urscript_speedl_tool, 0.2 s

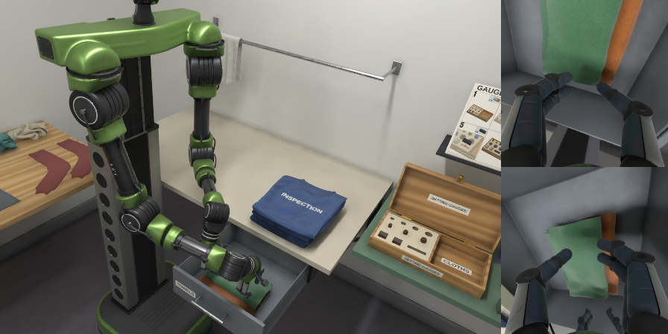R 96 1100 935, 14 97 20, -64 24 -73, 37, tips 0 -27 146, 12 26 147, -12 26 146. L -53 1100 1038, 13 97 20, -47 23 -85, 36, tips 0 27 146, 12 -26 147, -12 -27 147. Base. Camera 1854, 4 53 84, 100 -8 0

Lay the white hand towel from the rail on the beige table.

speedl(in_tool([0.013, -0.003, -0.042, -0.06, 0.06, -0.06]), a=5) # right
rq_move(171) # right
set_thumb([0.000, -0.019, 0.001]) # right
set_index([0.000, 0.016, -0.001]) # right
set_middle([0.000, 0.021, 0.000]) # right
speedl(in_tool([0.024, -0.013, -0.040, -0.02, 0.06, 0.08]), a=5) # left
rq_move(173) # left
set_thumb([0.000, 0.018, 0.000]) # left
set_index([0.000, -0.016, -0.001]) # left
set_middle([0.000, -0.016, 0.000]) # left
set_base([0.000, 0.000, 0.00])
